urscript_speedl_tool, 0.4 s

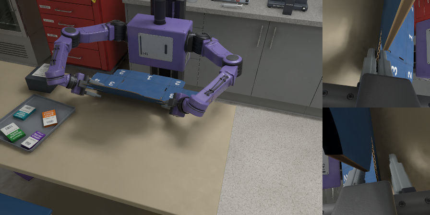R -292 824 1103, 81 53 25, -23 68 -69, 44. L 22 826 999, -57 51 64, 23 -65 72, 7. Base. Camera 1716, 0 64 76, 100 0 0

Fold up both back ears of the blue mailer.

speedl(in_tool([0.001, 0.000, 0.002, 0.00, 0.00, 0.00]), a=5) # right
rq_move(229) # right
speedl(in_tool([0.000, 0.000, 0.000, 0.00, 0.00, 0.00]), a=5) # left
rq_move(254) # left
set_base([0.000, 0.000, 0.000])
